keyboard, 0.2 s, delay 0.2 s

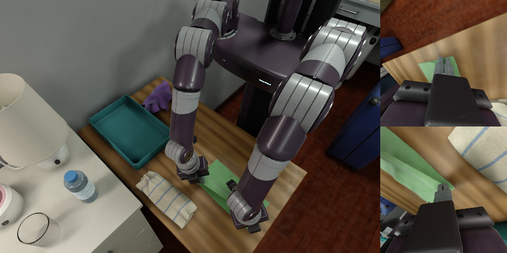R 23 764 337, 28 96 4, -96 28 -7, 2. L 182 764 192, 29 96 6, -93 29 -22, 6. Base. Camera 790, -2 80 60, 100 2 0

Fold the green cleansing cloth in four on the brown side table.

R> x1 L> w1 x3
